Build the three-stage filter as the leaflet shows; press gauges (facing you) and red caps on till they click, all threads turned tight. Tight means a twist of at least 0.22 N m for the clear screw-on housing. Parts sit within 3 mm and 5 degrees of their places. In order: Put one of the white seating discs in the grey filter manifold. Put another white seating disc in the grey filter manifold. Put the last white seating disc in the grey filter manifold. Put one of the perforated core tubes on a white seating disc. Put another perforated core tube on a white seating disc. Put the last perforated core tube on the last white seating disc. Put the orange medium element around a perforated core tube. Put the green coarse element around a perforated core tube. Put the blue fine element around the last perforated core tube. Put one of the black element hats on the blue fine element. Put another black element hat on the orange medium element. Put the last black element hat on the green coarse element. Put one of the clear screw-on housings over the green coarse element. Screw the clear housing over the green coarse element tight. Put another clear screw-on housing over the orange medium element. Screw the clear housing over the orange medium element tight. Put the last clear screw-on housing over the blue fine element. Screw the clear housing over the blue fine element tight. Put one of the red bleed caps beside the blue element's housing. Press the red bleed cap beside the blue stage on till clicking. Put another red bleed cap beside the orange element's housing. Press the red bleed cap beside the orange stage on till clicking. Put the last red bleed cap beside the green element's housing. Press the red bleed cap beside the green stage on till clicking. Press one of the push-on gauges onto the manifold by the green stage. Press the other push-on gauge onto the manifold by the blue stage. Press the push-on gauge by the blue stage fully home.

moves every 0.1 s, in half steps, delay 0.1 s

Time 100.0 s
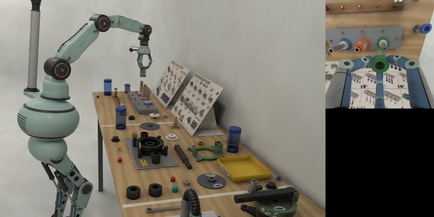C518 R471603802499600499526501597038t500474646i524514646m477513646e407530745

R497528508
R497520500
R500512500500500500500
R500506500
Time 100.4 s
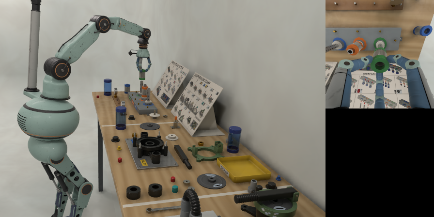C518 R470608803500600500524500597038t500474646i524513646m477513646e408530745

hold
hold
hold
R499510502
R496520502498500499500
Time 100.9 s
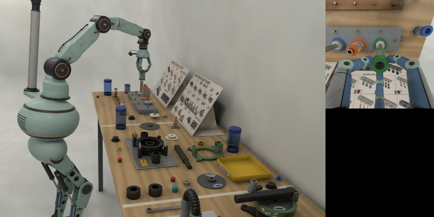C518 R470608803500600500524500597038t500474646i524513646m477513646e408530745

R497524500
R500522500
R500514500
hold
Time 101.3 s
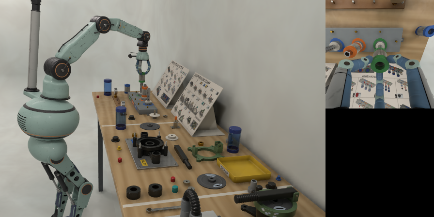C518 R470613804500600499524500597038t500474646i524513646m477513646e408531746

hold
hold
hold
R500520500
R500542500
